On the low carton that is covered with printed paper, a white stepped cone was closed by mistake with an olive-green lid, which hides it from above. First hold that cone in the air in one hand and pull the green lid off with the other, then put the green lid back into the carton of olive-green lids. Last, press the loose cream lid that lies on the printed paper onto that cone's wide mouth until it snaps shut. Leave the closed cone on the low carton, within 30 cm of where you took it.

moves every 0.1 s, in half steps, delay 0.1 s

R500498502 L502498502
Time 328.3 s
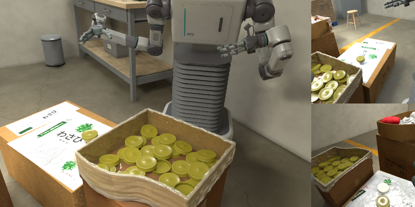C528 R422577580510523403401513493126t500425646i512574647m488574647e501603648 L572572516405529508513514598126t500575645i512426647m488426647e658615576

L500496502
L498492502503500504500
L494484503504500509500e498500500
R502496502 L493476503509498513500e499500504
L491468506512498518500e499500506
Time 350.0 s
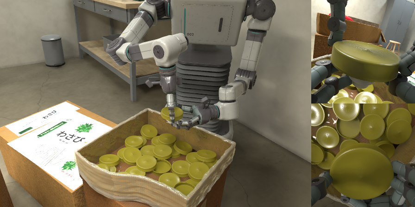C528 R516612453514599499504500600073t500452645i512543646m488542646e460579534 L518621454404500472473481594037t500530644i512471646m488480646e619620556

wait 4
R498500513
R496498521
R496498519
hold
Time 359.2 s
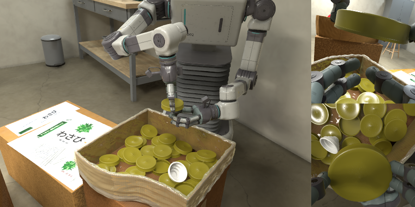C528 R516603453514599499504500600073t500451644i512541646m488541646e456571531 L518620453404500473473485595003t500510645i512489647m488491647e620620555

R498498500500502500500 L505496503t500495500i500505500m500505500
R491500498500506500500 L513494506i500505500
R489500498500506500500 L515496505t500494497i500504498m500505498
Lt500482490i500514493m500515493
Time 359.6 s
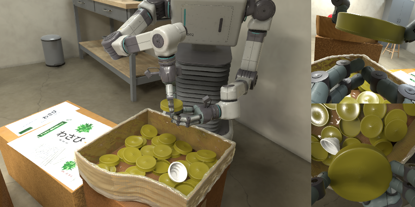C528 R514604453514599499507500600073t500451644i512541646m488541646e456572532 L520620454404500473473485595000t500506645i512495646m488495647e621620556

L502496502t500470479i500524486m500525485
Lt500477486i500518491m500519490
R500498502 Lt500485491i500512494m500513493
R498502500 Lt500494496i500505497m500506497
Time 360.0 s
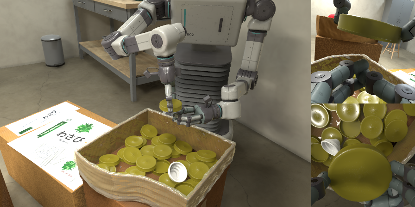C528 R514604453514599499507500600073t500451644i512541646m488541646e456572532 L520620454404500473473485595000t500499642i512499644m488500645e621620556

R498506500 Lt500500499i500501500m500501500
R496508501 Lt500504501i500497501m500497501
R496508501 Li500497501
R496508501
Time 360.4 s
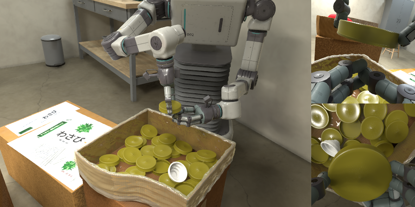C528 R513606453514599499507500600073t500451644i512541646m488541646e455572532 L520620454404500473473485595000t500503643i512496645m488498646e621620556

R498508500 Lt500502501
R498508500 Lm500498501
R498508500 Lt500503501
R496506501 Li500498501
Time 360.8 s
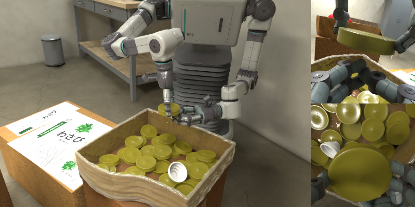C528 R513608452514599499507500600073t500451644i512541646m488541646e455573533 L520620454404500473473485595000t500503643i512496645m488497646e621620556

R496506501
R496508499
R498508498
R498506500 Lt500503500
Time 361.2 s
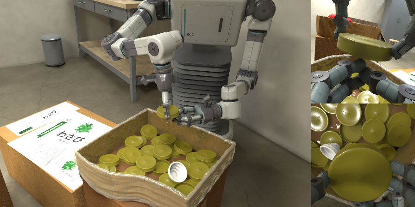C528 R512611452514599499507500600073t500451644i512541646m488541646e455574533 L520620454404500473473485595000t500503643i512495646m488497646e621620556

R498508500 Lm500497500
R496508501
R496508501 Lm500498501
R496508501 Li500501500
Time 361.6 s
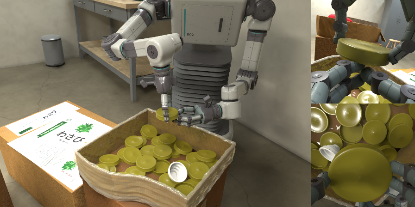C528 R511613452514599499507500600073t500451644i512541646m488541646e455574534 L520620454404500473473485595000t500506643i512494646m488495646e621620556

R496508501 Lt500485492i500513493m500512494
R500496502 L500496502t500472481i500524485m500524485
Lt500468475i500529481m500528481
R502494502 Lt500474478i500526483m500525483
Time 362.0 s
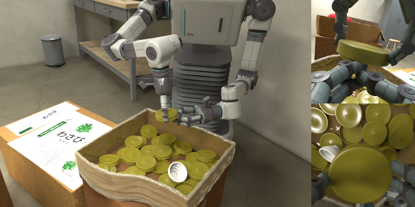C528 R511613452514599499507500600073t500451644i512541646m488541646e455574534 L520620454404500473473485595000t500496638i512500643m488501643e621620556

L502496502t500478481i500522485m500521486
Lt500483485i500519488m500514491
Lt500483485i500518489
L503496504t500484484i500517489m500513492
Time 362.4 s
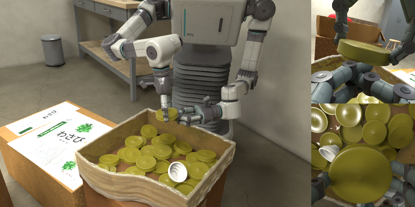C528 R511613452514599499507500600073t500451644i512541646m488541646e455574534 L520620454404500473473485595000t500491635i512504641m488507639e621620556

R498496500 L511496506t500495493i500505496m500502498
R496496499 L522496510t500520506i500479506m500475508
R489496496 L543496514t500545509i500463507m500455509
R485496495500504500500 L565498518t500544509i500457507
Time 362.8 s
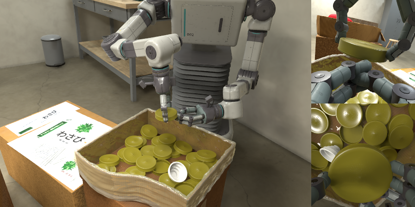C528 R510613451514599499507500600073t500451644i512541646m488541646e455574534 L524620455404500473473485595000t500498635i512495644m488502640e624621558

R472500491500512500500t500548488i500464490m500464490 L586500524t500541508m500460509
R467506488498518498500 L593502529t500519501m500481501
R457520486498530498500 L597502530t500507499i500494499m500492499
R452532485497540496500 L597500528t500503500i500499500
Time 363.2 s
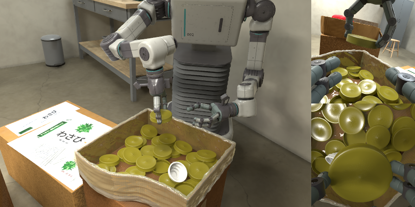C528 R503615449515599496520501598073t500451644i512541646m488541646e453575536 L542621461404500473473485595062t500540644i512460648m488461649e635621567

R457546486499548494500 L599500528i500500499m500499499
R463554489497550496500 L595500529t500500501i500501499m500500499
R474562491497550496500 L587500528m500501499
R480566494497550496500 L575498522e528492527
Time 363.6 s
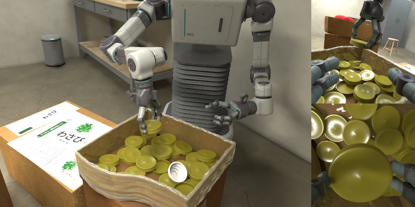C528 R495626445515598490552501585073t500451644i512541646m488541646e451580541 L562621466404500472473485595063t500541645i512461647m488461647e647619575

R483570495497550496500 L556498516
R483572497495550497500 L537498511t500499500
R485570497496542499500 L516498507
R487568498498534498500 Lt500499501i500501500m500501500
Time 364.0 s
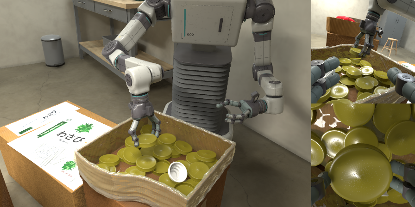C528 R491642444513598483578501563073t500451644i512541646m488541646e453587546 L571621468404500473473485595062t500540645i512461647m488461647e650618579

R494562499498522498500
R496554501498512500500
R500536500498504500500
R500522502
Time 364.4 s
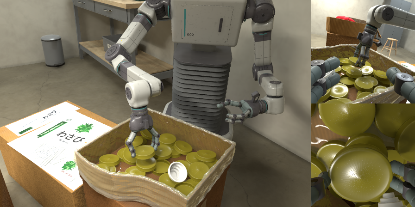C528 R490653444511597481584501554073t500451644i512541646m488541646e456591547 L570622468404500473473485595061t500540646i512462647m488462647e650618579

R500508502
R500500502
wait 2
R500498502
R500502500 L502496502
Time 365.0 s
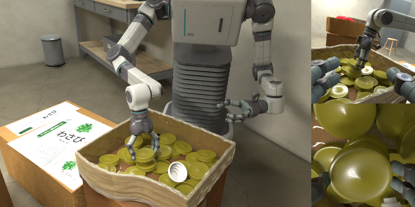C528 R490655444512597481584501554073t500451644i512541646m488541646e456591548 L570622468404500473473485595061t500540646i512462647m488462647e650618579

R500506500
R500506502
R498508502
R498508502
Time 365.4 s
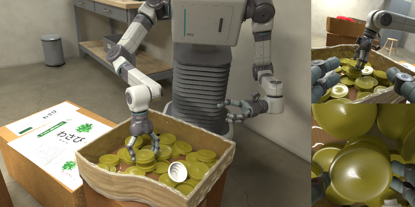C528 R491656444512597481584501554073t500451644i512541646m488541646e456592548 L571621468404500473473485595061t500540646i512462647m488462647e650618579

R500508502
R500508502
R500508502
R500508502
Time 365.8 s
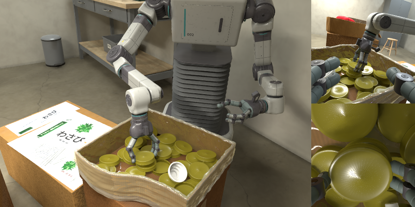C528 R490659444512597481584501554073t500451644i512541646m488541646e457592548 L571621468404500473473485595061t500540646i512462647m488462647e650618579

R500508502
R500508502
R500508502
R500496502
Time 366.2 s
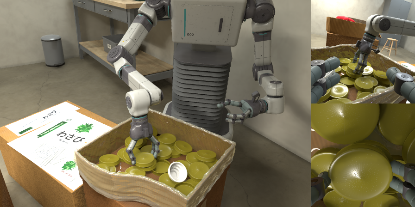C528 R490661444512597481584501554073t500451644i512541646m488541646e458592548 L571621469404500473473485595061t500540646i512462647m488462647e650618579

hold
hold
hold
hold
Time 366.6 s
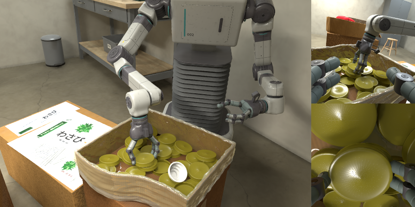C528 R490661444512597481584501554073t500451644i512541646m488541646e457592548 L571621468404500473473485595061t500540646i512462647m488462647e650618579

hold
hold
Rt500537494i500473494m500473494
Rt500513500i500490499m500490499
Rt500499500i500501500m500501500
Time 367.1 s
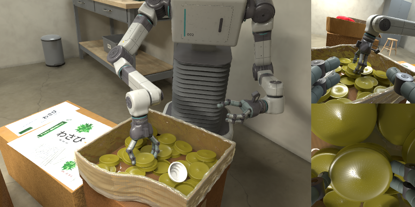C528 R490661444512597481584501554074t500450644i512542646m488542646e457592548 L571621468404500473473485595061t500540646i512462647m488462647e650618579

Rt500499500i500501500m500501500
Rt500499500i500501500m500501500
Rt500499500i500502500m500502500
Rt500496500i500507500m500507500
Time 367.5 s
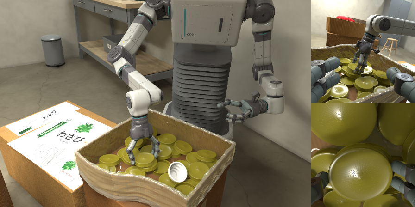C528 R490661444512597481584501554079t500448644i512544646m488544646e457592548 L571621468404500473473485595061t500540646i512462647m488462647e650618579

Rt500492500i500512500m500512500
Rt500495501i500509500m500509500
Rt500500501m500504500
Ri500501500
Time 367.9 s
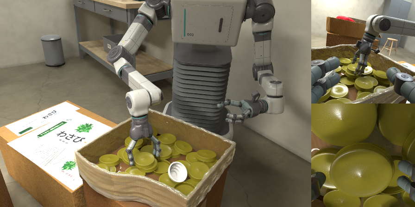C528 R490661444512597481584501554092t500445645i512554646m488554647e457592548 L571621468404500473473485595061t500540646i512462647m488462647e650618579

Rt500503500
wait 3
R500498500
R500496500
R502488502
R502478502
R506458497
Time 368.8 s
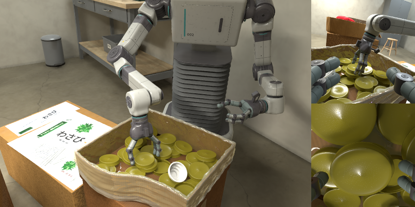C528 R491659444512597480584501554092t500445645i512554646m488554647e457592548 L571621468404500473473485595061t500540646i512462647m488462647e650618579

R511440494t500498500i500502500m500502500
R524430487500500502500
R537436479503498504500
R557452469503496506500
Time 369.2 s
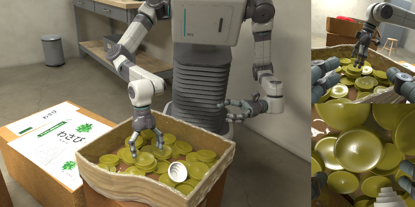C528 R495647441511598481584502554095t500444645i512556647m488555647e458589543 L571621469404500473473485595061t500540646i512462647m488462647e650618579

R573464458501496506500
R583478454499496506500
R575490457499498506500
R566502463
